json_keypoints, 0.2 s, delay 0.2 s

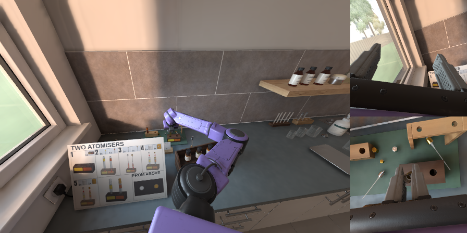R 281 -712 107, 20 -43 -88, -91 -41 0, 15. L 344 143 593, 53 -82 23, -66 -56 -50, 94. Base. Head -75 33. Camera 74 -86 648, 22 -81 -54, -96 -26 0
{"right": {"points": [257.3, -660.5, 212.9, 296.9, -704.5, 107.1, 265.1, -719.0, 107.0]}, "left": {"points": [280.9, 241.6, 565.8, 306.5, 111.2, 564.2, 381.5, 175.0, 621.5]}, "base": [0.0, 0.0, 0.000], "head": [-1.304, 0.572]}

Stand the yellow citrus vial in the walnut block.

{"right": {"points": [256.9, -659.9, 200.8, 293.8, -705.2, 95.0, 267.5, -717.1, 94.9]}, "left": {"points": [280.9, 241.7, 565.9, 306.4, 111.3, 564.3, 381.6, 175.2, 621.4]}, "base": [-0.1, 0.0, 0.000]}
